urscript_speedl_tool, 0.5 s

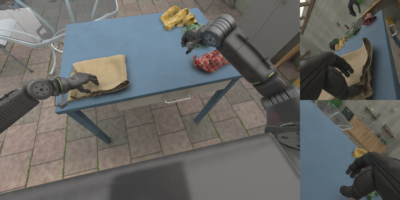R 161 399 496, -5 98 17, -28 -17 94, 26, tips 12 20 104, 18 59 105, 3 59 105, -11 59 102, -23 61 91. L -261 495 350, 23 94 25, -65 34 -68, 31, tips 13 -17 104, 17 -62 105, 4 -60 105, -10 -58 102, -24 -60 92. Base. Head -12 60. Camera 1331, 0 87 50, 100 0 0

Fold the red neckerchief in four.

speedl(in_tool([0.000, 0.000, 0.000, 0.00, 0.00, 0.00]), a=5) # right
rq_move(172) # right
set_thumb([0.000, 0.000, 0.000]) # right
set_index([0.000, 0.000, 0.000]) # right
set_middle([0.000, 0.000, 0.000]) # right
set_ring([0.000, 0.000, 0.000]) # right
set_little([0.000, 0.000, 0.000]) # right
speedl(in_tool([-0.002, 0.010, -0.004, -0.10, 0.01, 0.00]), a=5) # left
rq_move(161) # left
set_thumb([0.000, -0.005, 0.000]) # left
set_index([0.000, 0.002, -0.001]) # left
set_middle([0.000, 0.003, 0.000]) # left
set_ring([0.000, 0.000, 0.000]) # left
set_little([0.000, 0.000, 0.000]) # left
set_base([0.000, 0.000, 0.000])
set_head([0.00, 0.00])
